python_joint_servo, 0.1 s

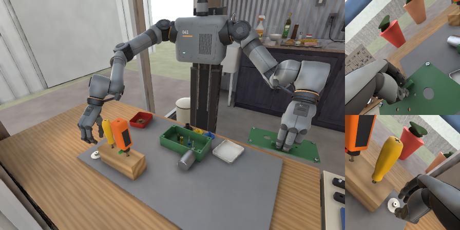R joints 60 45 -65 69 51 -51 47, 755 -222 91, -2 2 -100, 100 -2 -2, 22, tips 17 28 123, 25 66 125, 6 66 124, -13 40 67. L joints 20 45 6 94 48 -78 -5, 615 446 163, 0 0 -100, -99 16 0, 6, tips 18 -37 124, 25 -60 124, 6 -58 124, -13 -38 60. Torso joints 667. Camera 1143 325 548, -76 -38 -53, -42 91 -4
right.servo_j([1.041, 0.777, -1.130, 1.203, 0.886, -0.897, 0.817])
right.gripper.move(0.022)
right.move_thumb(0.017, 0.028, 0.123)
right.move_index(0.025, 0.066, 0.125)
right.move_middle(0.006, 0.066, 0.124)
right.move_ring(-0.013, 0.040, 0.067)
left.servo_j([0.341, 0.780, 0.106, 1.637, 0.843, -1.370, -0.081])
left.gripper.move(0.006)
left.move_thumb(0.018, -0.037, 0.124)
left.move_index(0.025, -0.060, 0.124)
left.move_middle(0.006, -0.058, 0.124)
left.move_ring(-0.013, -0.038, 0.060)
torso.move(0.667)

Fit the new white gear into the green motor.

right.servo_j([1.069, 0.703, -1.141, 1.053, 0.915, -0.842, 0.740])
right.move_ring(-0.013, 0.041, 0.066)
left.servo_j([0.340, 0.781, 0.107, 1.642, 0.845, -1.375, -0.079])
left.gripper.move(0.000)
left.move_thumb(0.022, -0.066, 0.110)
left.move_index(0.024, -0.046, 0.118)
left.move_middle(0.006, -0.044, 0.117)
left.move_ring(-0.013, -0.038, 0.059)
